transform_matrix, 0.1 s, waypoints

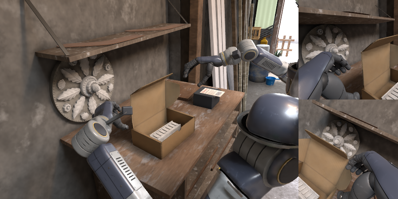R 470 -145 238, 36 40 -84, 85 23 48, 55, tips 15 12 124, 21 81 125, 4 82 125, -13 83 122, -27 83 110. L 537 208 190, 17 -72 -68, -81 29 -51, 56, tips 15 -11 125, 21 -82 125, 4 -82 125, -13 -83 122, -27 -85 109. Base. Camera 18 608 559, 62 -66 -42, -74 -67 -6
right matrix: -0.388 0.847 0.363 0.470 0.885 0.232 0.404 -0.145 0.258 0.478 -0.840 0.238; gripper: 0.055; thumb: 0.015 0.012 0.124; index: 0.021 0.081 0.125; middle: 0.004 0.082 0.125; ring: -0.013 0.083 0.122; little: -0.027 0.083 0.110
left matrix: -0.560 -0.811 0.171 0.537 -0.636 0.289 -0.716 0.208 0.531 -0.509 -0.677 0.190; gripper: 0.056; thumb: 0.015 -0.011 0.125; index: 0.021 -0.082 0.125; middle: 0.004 -0.082 0.125; ring: -0.013 -0.083 0.122; little: -0.027 -0.085 0.109
base: 0.000 0.000 0.000

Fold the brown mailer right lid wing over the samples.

right matrix: -0.508 0.820 0.264 0.486 0.764 0.287 0.577 -0.183 0.398 0.495 -0.773 0.222; thumb: 0.015 0.011 0.124; index: 0.021 0.082 0.125; middle: 0.004 0.083 0.125; little: -0.028 0.085 0.109
left matrix: -0.556 -0.814 0.170 0.555 -0.643 0.292 -0.708 0.192 0.527 -0.503 -0.685 0.194
